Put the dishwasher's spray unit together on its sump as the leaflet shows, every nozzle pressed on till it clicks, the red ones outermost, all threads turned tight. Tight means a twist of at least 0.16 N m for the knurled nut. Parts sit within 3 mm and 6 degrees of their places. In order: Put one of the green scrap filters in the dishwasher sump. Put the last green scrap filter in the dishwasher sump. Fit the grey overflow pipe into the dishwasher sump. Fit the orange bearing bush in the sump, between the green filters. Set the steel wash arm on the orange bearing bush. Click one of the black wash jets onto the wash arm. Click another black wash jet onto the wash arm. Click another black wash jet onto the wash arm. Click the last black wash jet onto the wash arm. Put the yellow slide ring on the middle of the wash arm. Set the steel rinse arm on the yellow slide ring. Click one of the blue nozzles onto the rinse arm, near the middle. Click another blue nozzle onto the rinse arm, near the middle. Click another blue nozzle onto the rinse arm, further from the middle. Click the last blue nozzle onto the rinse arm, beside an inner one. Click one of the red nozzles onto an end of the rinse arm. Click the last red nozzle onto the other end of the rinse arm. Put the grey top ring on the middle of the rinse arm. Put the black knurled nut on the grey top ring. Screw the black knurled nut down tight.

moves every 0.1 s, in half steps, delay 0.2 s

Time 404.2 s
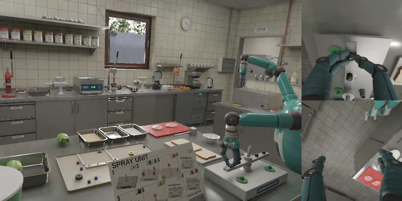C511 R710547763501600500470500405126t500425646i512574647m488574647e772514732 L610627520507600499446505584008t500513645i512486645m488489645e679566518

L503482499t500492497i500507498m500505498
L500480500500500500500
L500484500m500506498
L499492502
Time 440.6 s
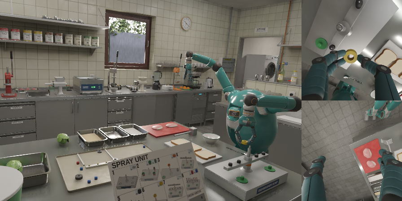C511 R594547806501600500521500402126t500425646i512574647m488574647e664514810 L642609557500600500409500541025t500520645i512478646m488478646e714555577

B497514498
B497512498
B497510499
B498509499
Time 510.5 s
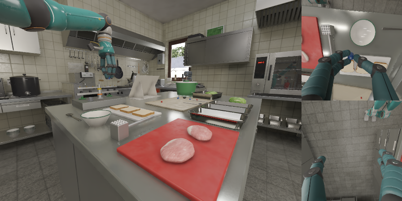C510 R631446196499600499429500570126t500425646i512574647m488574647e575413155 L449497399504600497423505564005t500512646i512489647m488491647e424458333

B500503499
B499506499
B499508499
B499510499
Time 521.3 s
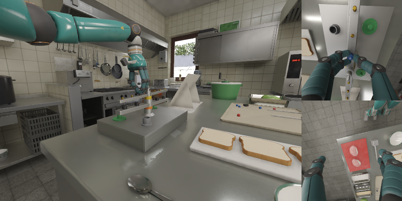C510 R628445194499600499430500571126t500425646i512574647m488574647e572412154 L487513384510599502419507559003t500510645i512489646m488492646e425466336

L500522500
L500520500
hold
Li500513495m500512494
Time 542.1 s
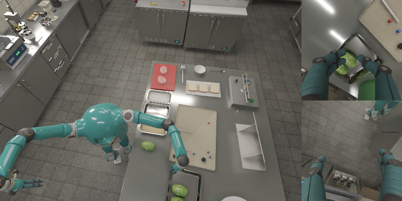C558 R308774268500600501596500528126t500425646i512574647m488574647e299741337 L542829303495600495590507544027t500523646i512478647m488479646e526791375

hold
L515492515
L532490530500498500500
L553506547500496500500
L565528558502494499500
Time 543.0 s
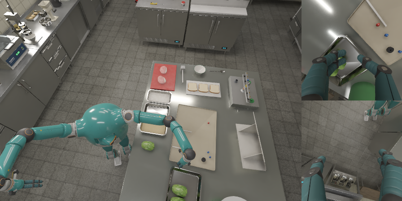C558 R308774268500600501596500528126t500425646i512574647m488574647e299741337 L556834315495600496588506547027t500523646i512478647m488479646e528791384

L565562558502496499500
L565562556502494499500
L561566553500494500500
L558570553500494500500
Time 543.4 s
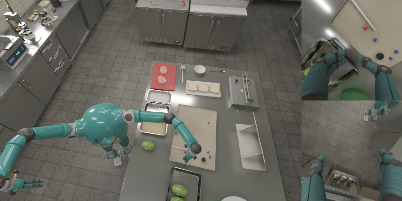C558 R308774268500600501596500528126t500425646i512574647m488574647e299741337 L568844327495600496586506550027t500523646i512478647m488479646e530794391

L554574550502494499500
L549572544502494499500
L535564531
L521550518500498500500
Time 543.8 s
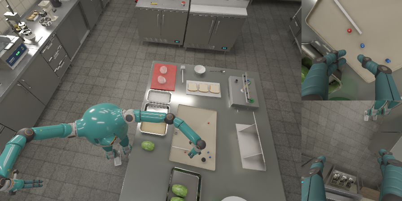C558 R308774268500600501596500528126t500425646i512574647m488574647e299741337 L583861340495600497584506554027t500523646i512478647m488479646e531799392

L509528509
L504510503
hold
hold
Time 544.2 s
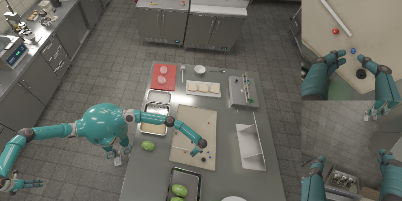C558 R308774268500600501596500528126t500425646i512574647m488574647e299741337 L588871345495600497583506556027t500523646i512478647m488479646e530805389

hold
hold
L500498500
hold
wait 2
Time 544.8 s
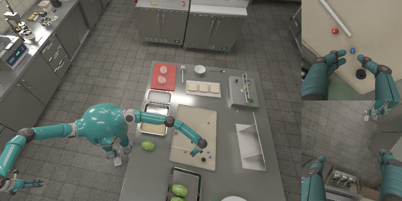C558 R308774268500600501596500528126t500425646i512574647m488574647e299741337 L589871345495600497583506556027t500523646i512478647m488479646e530805389

L500512504
L501526506
L500536504
L501536502
L500530500
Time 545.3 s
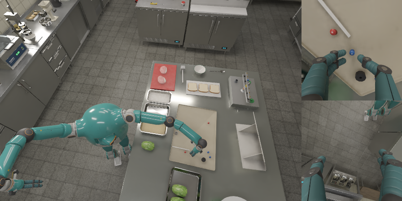C558 R308774268500600501596500528126t500425646i512574647m488574647e299741337 L589874346495600497583505556027t500523646i512478647m488479646e530806389

L500518500
L500508500
hold
hold
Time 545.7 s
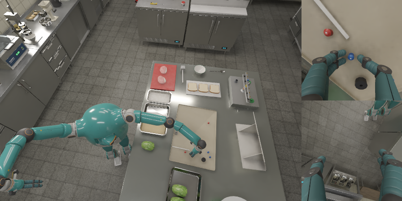C558 R308774268500600501596500528126t500425646i512574647m488574647e299741337 L589880346496600497583505556026t500522645i512478647m488479646e530809389

L499502498t500497500i500505500m500504500
L500498500t500496500m500505500
L498496501500500500500i500505500
Lt500496500i500506500m500505500
L500498500t500496500i500505500m500505500
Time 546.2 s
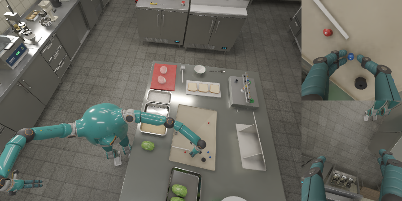C558 R308774268500600501596500528126t500425646i512574647m488574647e299741337 L589880346496600497583505556021t500520645i512481647m488481646e530809388

Lt500496500i500506500m500505500
Lt500496500i500506500m500505500
Lt500496500i500506500m500505500
Lt500501500i500506500m500501500
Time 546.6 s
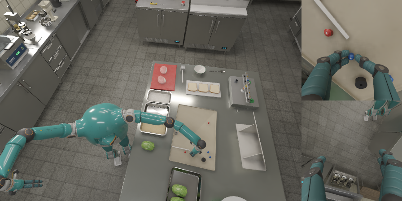C558 R308774268500600501596500528126t500425646i512574647m488574647e299741337 L589879346496600497583505556011t500515645i512487647m488487647e530809389

Lt500498499i500502499m500502499
L500500500t500494498i500504498m500504498
L500492500t500493497i500502497
L500478500t500494498i500503498m500503499
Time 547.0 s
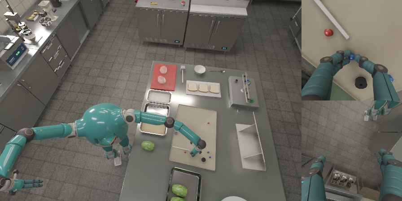C558 R308774268500600501596500528126t500425646i512574647m488574647e299741337 L589879346496600497583505556008t500515646i512491648m488488647e530809389

L500460500
L500446500
L496428502m500504499
L492414502
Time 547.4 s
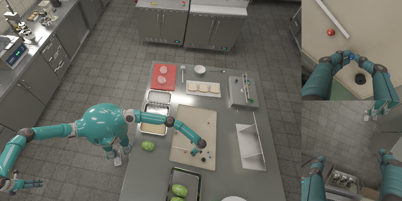C558 R308774268500600501596500528126t500425646i512574647m488574647e299741337 L589876346496600497583505556006t500513645i512490646m488489647e530806390

L491408505i500504499
L491408505
L493408504
L492408502m500505498
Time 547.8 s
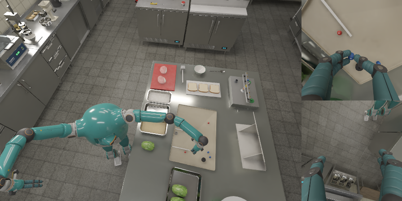C558 R308774268500600501596500528126t500425646i512574647m488574647e299741337 L587857346496600497583505556006t500513645i512490646m488489647e531798394

L490408503t500495498
L491410505
L491410505
L490416503t500494498i500505498
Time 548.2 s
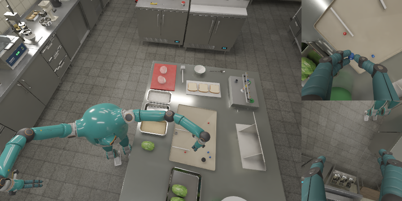C558 R308774268500600501596500528126t500425646i512574647m488574647e299741337 L586837347496600497583505556006t500513645i512491647m488489647e530790394

L494448501
hold
L500500500m500505498
hold
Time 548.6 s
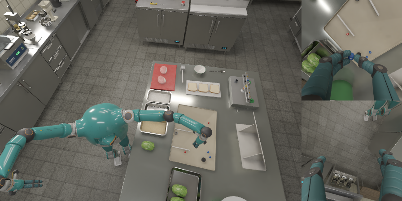C558 R308774268500600501596500528126t500425646i512574647m488574647e299741337 L584820348496600497583505556006t500513645i512491647m488489647e528785391

L500500500
B498500499
B495501498
B491501497
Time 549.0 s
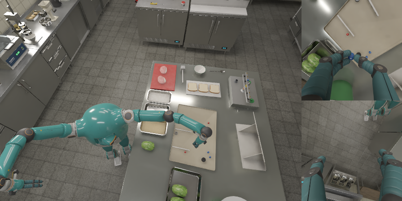C558 R308774268500600501596500528126t500425646i512574647m488574647e299741337 L584820348496600497583505556006t500513645i512491647m488489647e528784390

B487501496
B484501495
B480502493
B477503492
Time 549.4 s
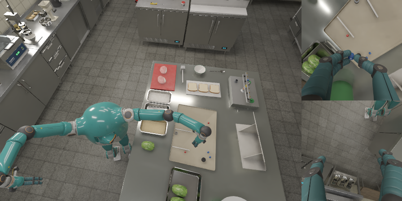C558 R306774273500600501596500527126t500425646i512574647m488574647e298741341 L583821350496600497583505555006t500513645i512491647m488489647e528785393

B474503491
B470503490
B466504489
B463504487
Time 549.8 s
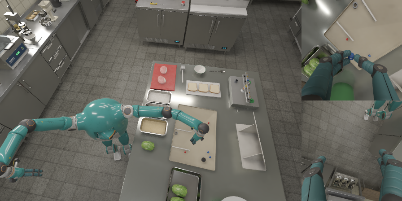C558 R301774285500600501597500525126t500425646i512574647m488574647e295741353 L580821355496600497585505553006t500513645i512491647m488489647e526785399

B460504486
B458505486
B455506485
B452506483
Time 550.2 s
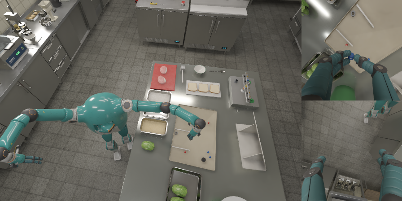C558 R294774305500600501598500521126t500425646i512574647m488574647e290741372 L575820364496600497587505550006t500513645i512491647m488489647e523785410

B448506482
B445506482
B443506481
B441507480
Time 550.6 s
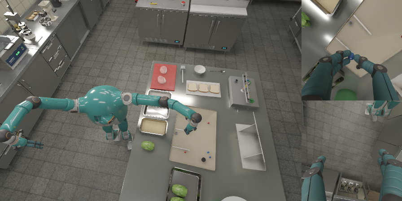C558 R286774331500600501599500516126t500425646i512574647m488574647e286741398 L570821376495600498589505545006t500513645i512491647m488489647e521785423

B439508479
B437508478
B435508477
B433508477
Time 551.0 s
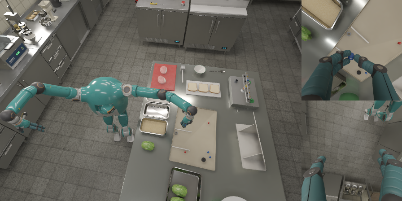C558 R279774364500600501600500510126t500425646i512574647m488574647e283741429 L565821391495600498592505540006t500513645i512491647m488489647e518785441

B431508477
B430508476
B429509475
B427509475
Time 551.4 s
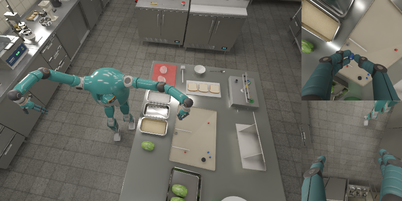C558 R273774396500600501600500504126t500425646i512574647m488574647e281741465 L560820406495600498594505534006t500513645i512491647m488489647e517785461

B426509475
B425509475
B425510474
B424510474
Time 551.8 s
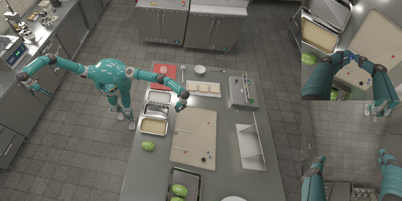C558 R268774442500600501600500495126t500425646i512574647m488574647e282741505 L555820427495600499596505526006t500513645i512491647m488489647e517785482

B424509474
Li500504499 B424509474
B424509474
B424509474
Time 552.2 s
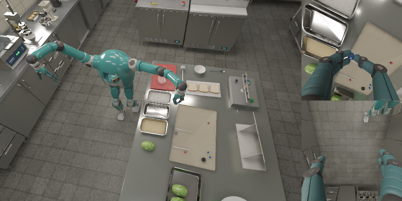C558 R268774484500600501599500488126t500425646i512574647m488574647e286741546 L553820446495600499598505518006t500513645i512491647m488489647e518785505

B424510474
B425510474
B426509475
B427509475
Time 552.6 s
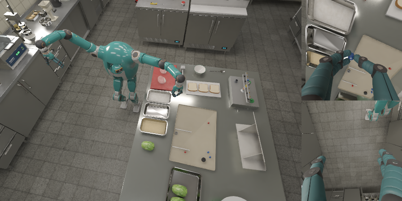C558 R270774526500600501598500480126t500425646i512574647m488574647e293741586 L551820466495600499599505511006t500513645i512491647m488489647e522785527

B428509475
B428509475
B430508476
B432508477
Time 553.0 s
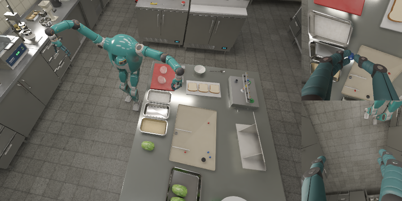C558 R275774561500600501596500473126t500425646i512574647m488574647e304741625 L551820483495600500600505504006t500513645i512491647m488489647e527785549

B434508478
B435508478
B437507478
B440507479
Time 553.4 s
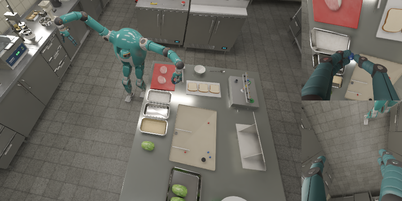C558 R284774603500600501594500466126t500425646i512574647m488574647e316741660 L553820503495600500600505496006t500513645i512491647m488489647e533785568

B442507480
B444507481
B447506482
B450506483
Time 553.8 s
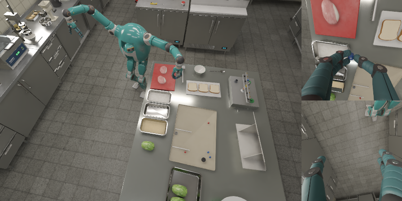C558 R293774635500600501592500460126t500425646i512574647m488574647e329741691 L555820519495600500599505490006t500513645i512491647m488489647e539785585

B453505484
B455505485
B458505486
B461504487
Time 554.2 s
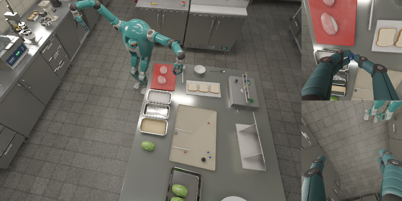C558 R302774661500600501589500455126t500425646i512574647m488574647e341741715 L558820531495600501599505485006t500513645i512491647m488489647e546785599

B465504488
B468504489
B471503490
B475502491
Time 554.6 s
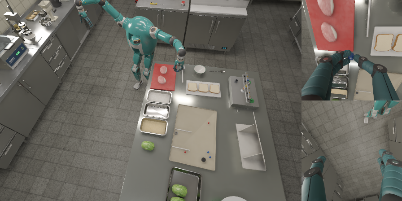C558 R310774681500600501588500452126t500425646i512574647m488574647e351741734 L561820541495600501598505481006t500513645i512491647m488489647e551785610

B478502492
B482502494
B485502495
B489501496
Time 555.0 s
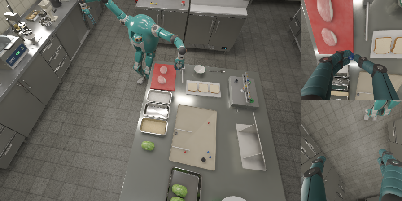C558 R315774693500600501586500450126t500425646i512574647m488574647e358741746 L562820547495600501598505479006t500513645i512491647m488489647e555785616

B493501498
B496500499
hold
B500502500
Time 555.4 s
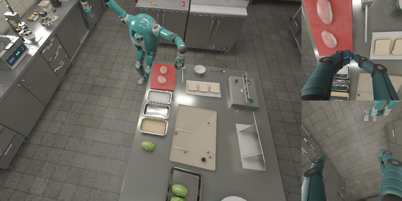C558 R317774698500600501586500449126t500425646i512574647m488574647e361741751 L564820550495600501597505478006t500513645i512491647m488489647e557785619

B499504500
B498505499
B497506499
B496508499
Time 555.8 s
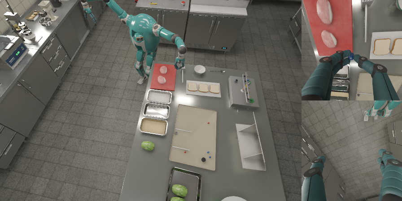C558 R318774698501600501586500449126t500425646i512574647m488574647e362741751 L564820549495600501597505478006t500513645i512491647m488489647e558785619

B495509499
B495511499
B495512499
B494514499
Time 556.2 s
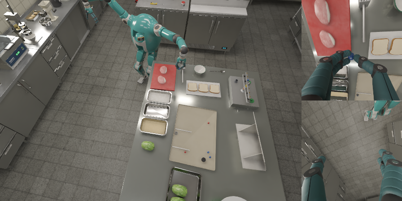C558 R322774698501600501586500449126t500425646i512574647m488574647e366741752 L567820549495600501597505477006t500513645i512491647m488489647e561785619

B493515498
B493517498
B492518498
B491520498
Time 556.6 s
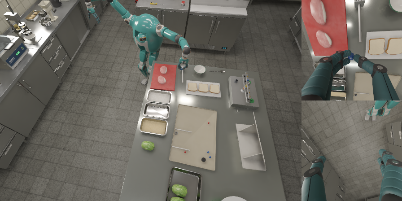C558 R329774698501600501585500448126t500425646i512574647m488574647e372741751 L573820547495600501597505477006t500513645i512491647m488489647e567785618

B491521498
B490522498
B489524498
B489525497
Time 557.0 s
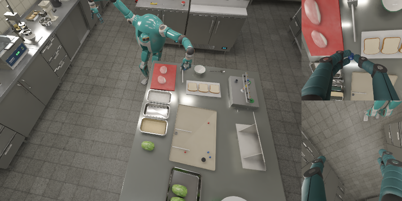C558 R338774697501600501585500448126t500425646i512574647m488574647e382741750 L582820546495600501597505476006t500513645i512491647m488489647e575785616

B489526497
B488527497
B487529497
B487530497
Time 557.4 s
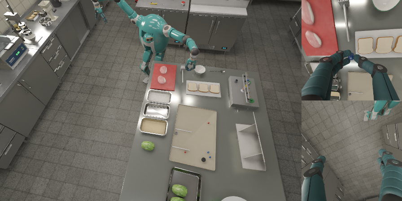C558 R348774697501600501585500447126t500425646i512574647m488574647e394741750 L591820543495600501597505476006t500513645i512491647m488489647e586785613

B487531497
B486531497
B486532497
B485533496
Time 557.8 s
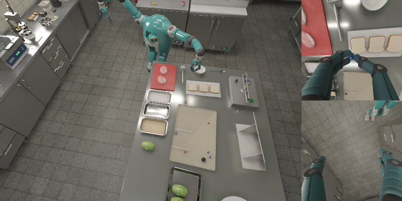C558 R364774696501600501584500446126t500425646i512574647m488574647e408741749 L605820540495600501597505475006t500513645i512491647m488489647e599785611

B485535496
B484536496
B484536497
B484537496
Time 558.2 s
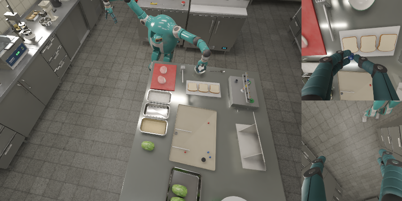C558 R379774696501600501584500445126t500425646i512574647m488574647e424741747 L619820537495600501596505473006t500513645i512491647m488489647e613785607

B484538496
B483538496
B483539496
B483539496
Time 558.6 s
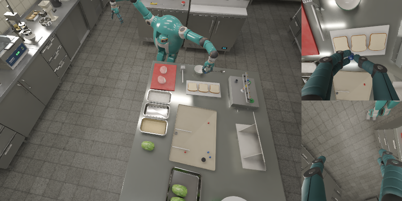C558 R396774694501600501583500444126t500425646i512574647m488574647e442741746 L634820533495600501596505472006t500513645i512491647m488489647e629785603

B483540496
B482540496
B482541496
B482541496
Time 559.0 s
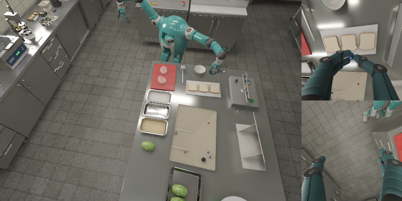C558 R412774693501600501582500443126t500425646i512574647m488574647e460741744 L648820529495600501596505471006t500513645i512491647m488489647e646785599

B482541495
B482541495
B482541496
B482542496
